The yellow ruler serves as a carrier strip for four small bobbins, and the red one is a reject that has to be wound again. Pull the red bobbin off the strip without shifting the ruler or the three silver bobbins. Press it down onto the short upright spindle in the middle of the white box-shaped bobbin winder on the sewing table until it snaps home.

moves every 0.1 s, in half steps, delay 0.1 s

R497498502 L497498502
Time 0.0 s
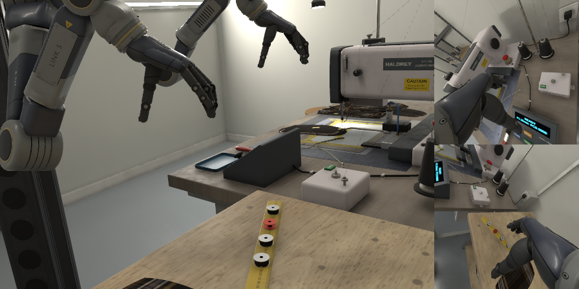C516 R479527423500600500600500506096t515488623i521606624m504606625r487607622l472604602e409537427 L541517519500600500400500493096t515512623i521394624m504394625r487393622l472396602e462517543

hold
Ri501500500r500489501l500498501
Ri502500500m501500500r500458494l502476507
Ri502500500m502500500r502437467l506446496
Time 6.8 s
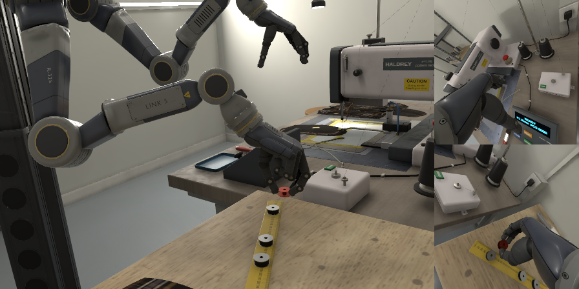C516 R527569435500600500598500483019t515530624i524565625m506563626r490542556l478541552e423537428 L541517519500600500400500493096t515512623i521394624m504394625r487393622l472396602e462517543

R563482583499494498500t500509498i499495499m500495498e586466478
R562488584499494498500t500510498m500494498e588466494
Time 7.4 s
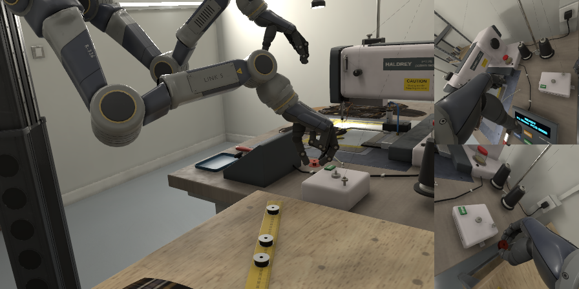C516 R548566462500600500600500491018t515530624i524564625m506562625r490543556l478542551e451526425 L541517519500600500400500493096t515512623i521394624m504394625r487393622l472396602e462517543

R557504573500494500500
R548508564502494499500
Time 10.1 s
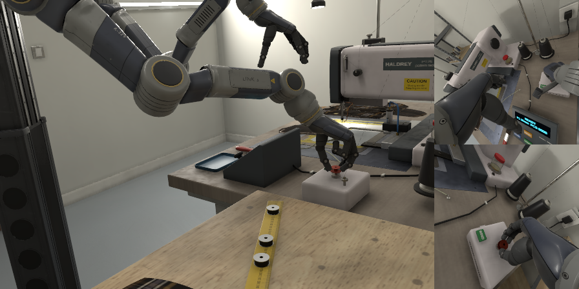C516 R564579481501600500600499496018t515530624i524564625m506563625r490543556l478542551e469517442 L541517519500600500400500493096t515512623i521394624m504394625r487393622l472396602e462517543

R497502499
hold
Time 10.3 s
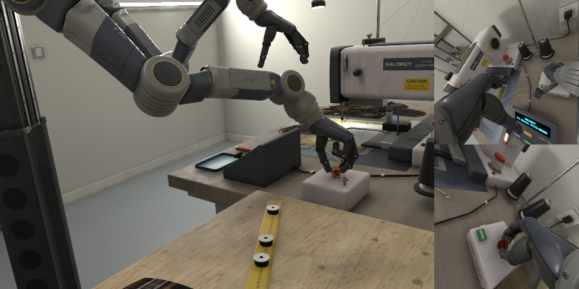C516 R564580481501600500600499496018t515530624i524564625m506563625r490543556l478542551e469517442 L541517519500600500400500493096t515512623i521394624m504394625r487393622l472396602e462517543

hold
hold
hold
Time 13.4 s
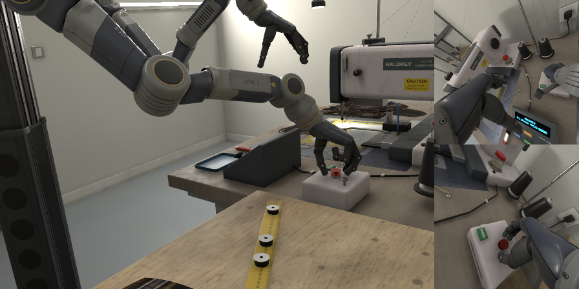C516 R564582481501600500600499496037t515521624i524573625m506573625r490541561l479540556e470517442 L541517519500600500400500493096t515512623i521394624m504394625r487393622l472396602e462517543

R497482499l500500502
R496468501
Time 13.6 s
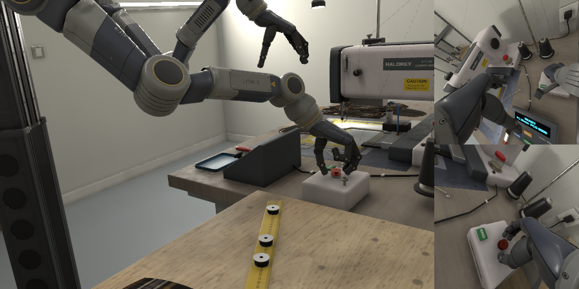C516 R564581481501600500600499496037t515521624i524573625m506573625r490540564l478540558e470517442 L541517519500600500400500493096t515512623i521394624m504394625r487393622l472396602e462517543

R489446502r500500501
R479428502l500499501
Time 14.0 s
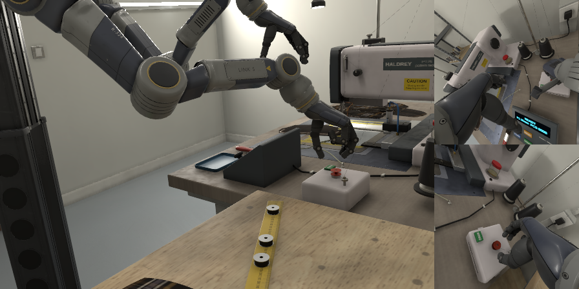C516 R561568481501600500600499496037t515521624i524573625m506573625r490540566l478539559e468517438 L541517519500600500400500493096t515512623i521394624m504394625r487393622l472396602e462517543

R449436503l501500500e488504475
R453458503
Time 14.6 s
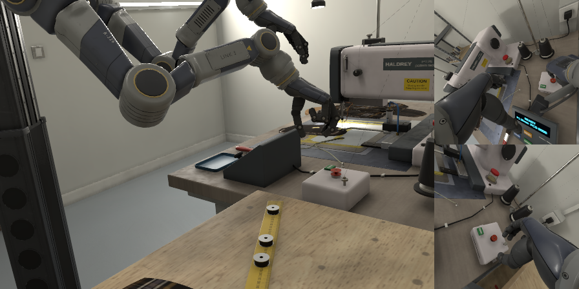C516 R552556481501600500600499496037t515521624i524573625m506573625r490540566l479539560e464519432 L541517519500600500400500493096t515512623i521394624m504394625r487393622l472396602e462517543

hold
hold
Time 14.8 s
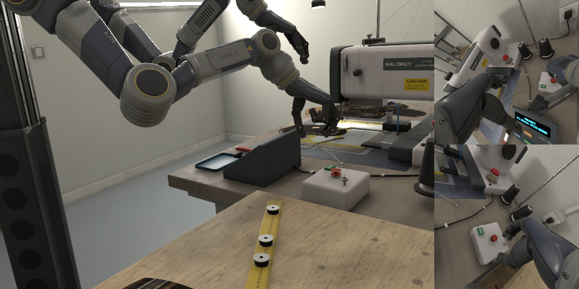C516 R552557481501600500600499496037t515521624i524573625m506573625r490540566l479539560e464519432 L541517519500600500400500493096t515512623i521394624m504394625r487393622l472396602e462517543

hold
hold
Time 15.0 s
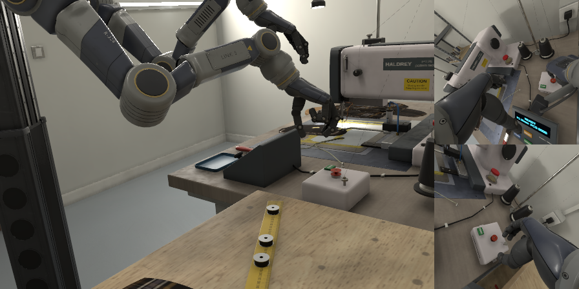C516 R552556481501600500600499496037t515521624i524573625m506573625r490540566l479539560e464519432 L541517519500600500400500493096t515512623i521394624m504394625r487393622l472396602e462517543

hold
hold
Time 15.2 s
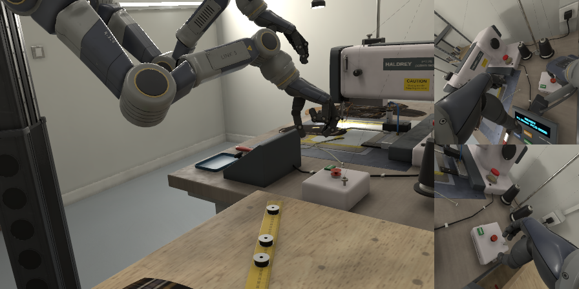C516 R552556481501600500600499496037t515521624i524573625m506573625r490540566l479539560e464519432 L541517519500600500400500493096t515512623i521394624m504394625r487393622l472396602e462517543

hold
hold
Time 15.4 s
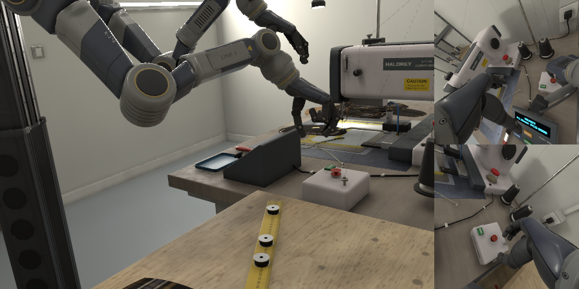C516 R552556481501600500600499496037t515521624i524573625m506573625r490540566l479539560e464519432 L541517519500600500400500493096t515512623i521394624m504394625r487393622l472396602e462517543

done
